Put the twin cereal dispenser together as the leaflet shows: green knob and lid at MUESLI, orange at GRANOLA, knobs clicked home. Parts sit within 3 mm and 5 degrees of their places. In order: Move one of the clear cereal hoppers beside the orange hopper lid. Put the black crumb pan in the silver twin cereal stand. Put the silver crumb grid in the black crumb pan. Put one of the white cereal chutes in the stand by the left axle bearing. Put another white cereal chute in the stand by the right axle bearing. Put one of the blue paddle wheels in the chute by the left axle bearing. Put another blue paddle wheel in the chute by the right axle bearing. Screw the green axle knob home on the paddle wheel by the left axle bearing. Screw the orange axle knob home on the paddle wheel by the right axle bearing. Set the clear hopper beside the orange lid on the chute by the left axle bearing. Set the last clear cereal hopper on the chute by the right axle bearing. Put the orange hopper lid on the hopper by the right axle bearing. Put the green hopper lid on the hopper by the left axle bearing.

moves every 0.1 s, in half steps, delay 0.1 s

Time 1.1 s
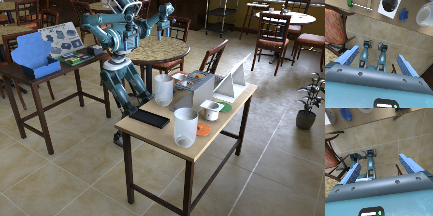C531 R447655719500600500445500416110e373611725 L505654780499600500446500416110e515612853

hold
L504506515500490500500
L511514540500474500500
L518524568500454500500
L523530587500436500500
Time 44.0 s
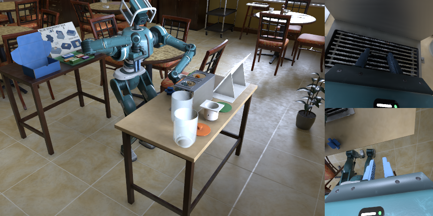C531 R460677671501600500442501418022e387634662 L555742687558572462445500417060e559674768

L500500500500500500540
L500500500500500500540
L500500500500500500532
hold
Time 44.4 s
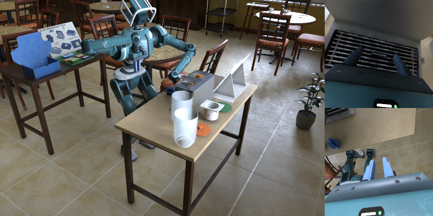C531 R460677671501600500442501418022e387634662 L555742687558572462445500417096e559674768

hold
hold
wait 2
L494492505
L483476514
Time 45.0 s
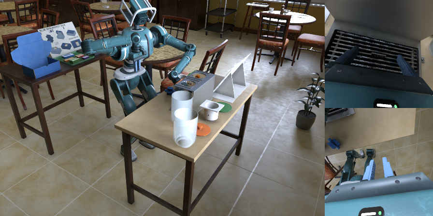C531 R460677671501600500442501418022e387634662 L555742687558572462445500417110e559674768

L473462524
L472456532
L476450547
L484442566
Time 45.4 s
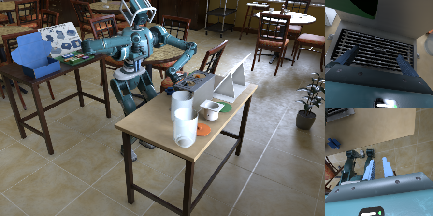C531 R460677671501600500442501418022e387634662 L550734693558572461444500417110e562669771

L490440584506500508500
L492442596515502522500
L492446603525504534500
L489450608532506541500
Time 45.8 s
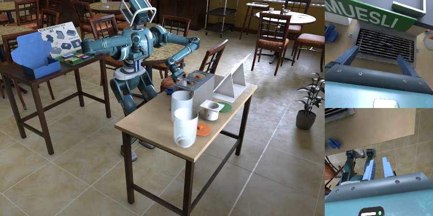C531 R460677671501600500442501418022e387634662 L547721711550580465443500418110e570660786

L485458614536506545500
L482466619537506547500
L483480613535506544500
L488492604531506539500
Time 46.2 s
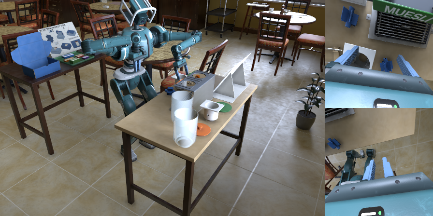C531 R460677671501600500442501418022e387634662 L543713735520597485439500420110e574656807

L492510580524504530500
L496522549515502519500
L497524525510502510500
L499516511507500505500
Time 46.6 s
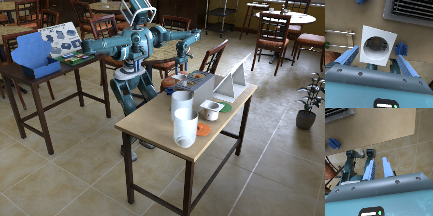C531 R460677672501600500442501418022e387634662 L541715749501600499437500422110e574658817

hold
hold
hold
hold
L502520499
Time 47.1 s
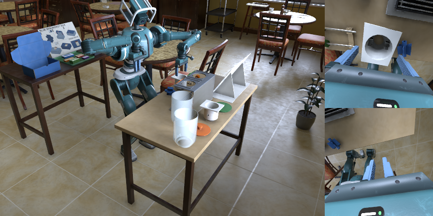C531 R460677671501600500442501418022e387634662 L541716750500600501437501422110e574658817

L503538500500502500500
L501546502
L500538500
L498522501
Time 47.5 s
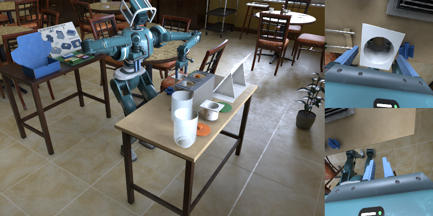C531 R460677671501600500442501418022e387634662 L542724750500600501437501423110e574662816

hold
L500500500
hold
hold
hold
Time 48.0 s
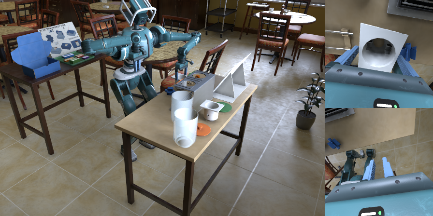C531 R460677671501600500442501418022e387634662 L542725750500600501437501423110e574663816

L500500500500500500460
L500500500500500500460
L500500500500500500460
L500500500500500500490
L500488500500500500490
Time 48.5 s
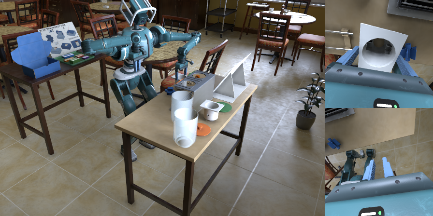C531 R460677671501600500442501418022e387634662 L542725750500600501437501423105e574663816

L500462500500498500490
L501432492500488500500
L504406479500470500500
L507392467500452500500e499446473
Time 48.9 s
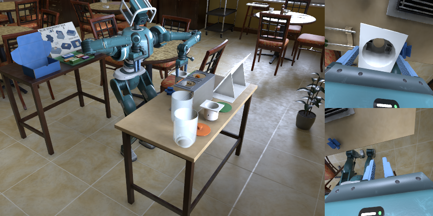C531 R460677672501600500442501418022e387634662 L542713748500600501445501417105e574657815

L510386459500442500500e495440461
L513386452500436500500e492440458
L516388446499430498500
L521394443499426498500
